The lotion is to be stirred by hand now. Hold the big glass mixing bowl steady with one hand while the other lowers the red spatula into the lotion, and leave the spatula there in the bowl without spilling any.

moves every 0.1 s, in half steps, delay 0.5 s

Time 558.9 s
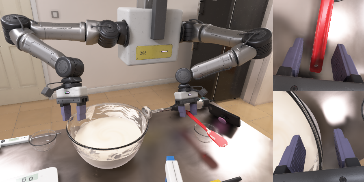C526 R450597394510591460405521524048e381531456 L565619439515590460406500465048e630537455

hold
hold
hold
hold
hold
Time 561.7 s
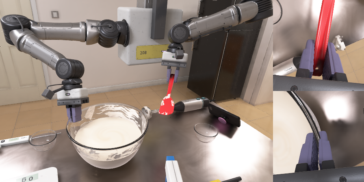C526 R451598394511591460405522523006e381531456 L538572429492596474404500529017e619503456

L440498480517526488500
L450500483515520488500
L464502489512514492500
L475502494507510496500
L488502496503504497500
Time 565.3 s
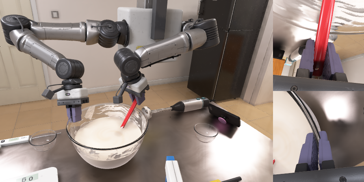C526 R451598394511591460405522523006e381531456 L507588417525593528425500566017e566527440

hold
hold
hold
hold
hold
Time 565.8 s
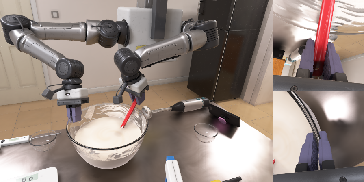C526 R451598394511591460405522523006e381531456 L507588417525593528425500566017e567528440

hold
R494500502501500504539 L498494501500500500515
L497482499
L499464498497500503540
L502448499489500510540
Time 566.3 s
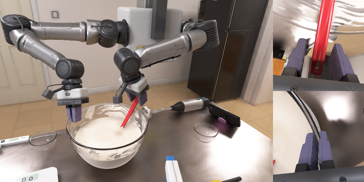C526 R451598394511591460405522523006e381531456 L507588417525593528425500566040e567528440

L510438503481500517540
R502502499500500500500 L522434507476500523540
R500494500500500500523 L530436513474500524536
R499482503 L539444520474500524500
R494460506500500500540 L545452527474500524500
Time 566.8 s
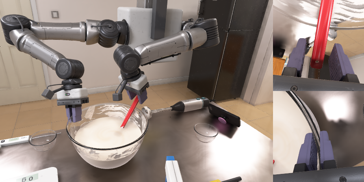C526 R450598394510591460405521524014e381531456 L506585417524593527425500566040e567526440

R489438510500500500539 L551460531474500524500
R479420507e491466541 L553468532472500524500
R465412504e489466553 L556474534472500524500
R454414497e493462553 L557478535476500523500
R448424490e492468551 L552482535477500520500
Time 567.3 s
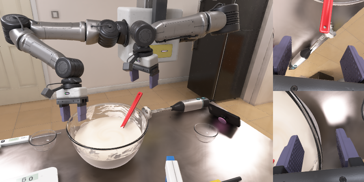C526 R450597394510591460405521523055e381530456 L512569419506600507425500566085e586513442

R451444487e498474537 L543488527481500517500
R464464489e498486524 L532492519487500513500
R478482493 L518496511492500507500
hold
R497498499 L501500502
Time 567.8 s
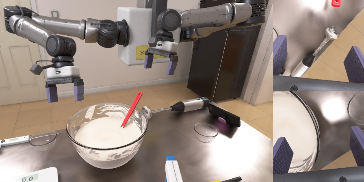C526 R443577395510591460405521523094e378522468 L526560428484597482425500566094e613508451

L500500500
hold
hold
hold
L502500499
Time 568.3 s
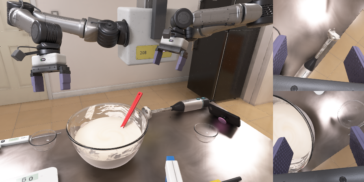C526 R435568393510591460405521523094e378518473 L533558432475592471425500566094e625508457

hold
L501500497
hold
L500500500
hold
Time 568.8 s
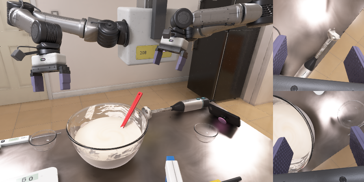C526 R435568393510591460405521523094e378518473 L533558432475593472425500566094e625508457

hold
hold
hold
hold
hold
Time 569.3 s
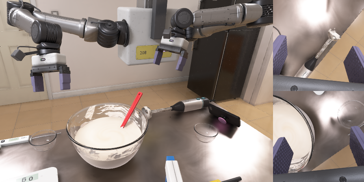C526 R435568393510591460405521523094e378518473 L533558432475593472425500566094e625508457

hold
hold
hold
hold
hold
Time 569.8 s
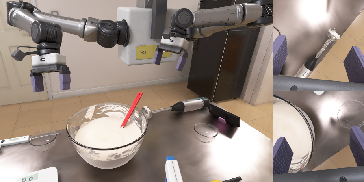C526 R435568393510591460405521523094e378518473 L534558432475593472425500566094e625508457

hold
hold
hold
hold
hold
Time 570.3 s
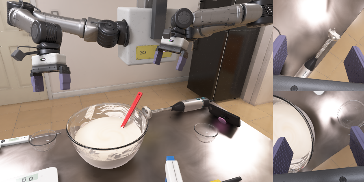C526 R435568393510591460405521523094e378518473 L534558432475593472425500566094e625508457

hold
hold
hold
hold
hold
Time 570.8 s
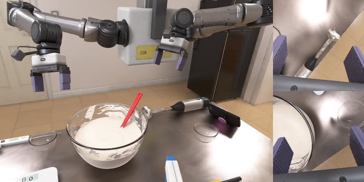C526 R435568393510591460405521523094e378518473 L534558432475593472425500566094e626508457

done
